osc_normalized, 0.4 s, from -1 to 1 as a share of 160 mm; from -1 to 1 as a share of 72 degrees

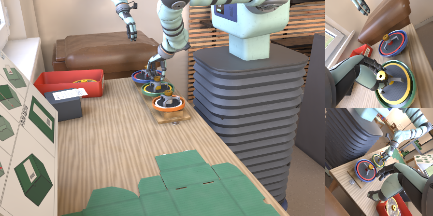R 381 -349 192, 0 0 -100, -13 99 0, 42, tips 13 12 104, 20 67 105, 5 66 105. L 341 -59 90, 0 0 -100, -59 80 0, 21, tips 13 -20 105, 22 -53 106, 4 -55 104. Base. Camera 671 1127 529, -25 -87 -42, -96 29 -2

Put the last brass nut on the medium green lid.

[0.000, 0.000, 0.000, 0.000, 0.000, 0.000, -0.05, 0.000, 0.000, 0.000, 0.000, 0.000, 0.000, 0.000, 0.000, 0.000, 0.001, -0.003, 0.004, -0.002, 0.003, -0.594, 0.83, 0.000, 0.000, 0.000, 0.000, 0.000, 0.000, 0.000, 0.000, 0.000, 0.000, 0.000, 0.000]
